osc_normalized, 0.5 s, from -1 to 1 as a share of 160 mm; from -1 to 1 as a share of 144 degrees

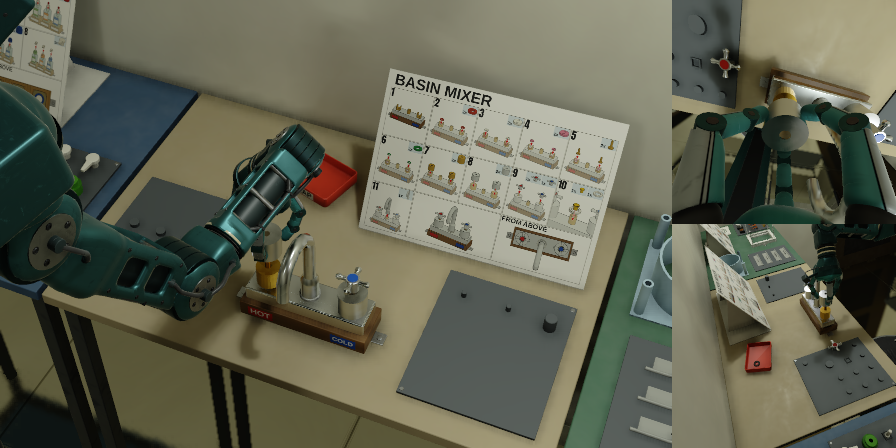R 545 55 163, 0 1 -100, -8 -100 -1, 44, tips 0 -29 151, 27 16 151, -27 16 152. Base. Camera -328 -642 1383, 58 37 -73, 54 -84 0

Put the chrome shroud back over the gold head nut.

[-0.008, -0.003, -0.103, -0.002, 0.003, 0.000, 0.60, 0.000, 0.000, 0.000, 0.000, 0.000, 0.000, 0.000, 0.000, 0.000, 0.000, 0.000, 0.000]
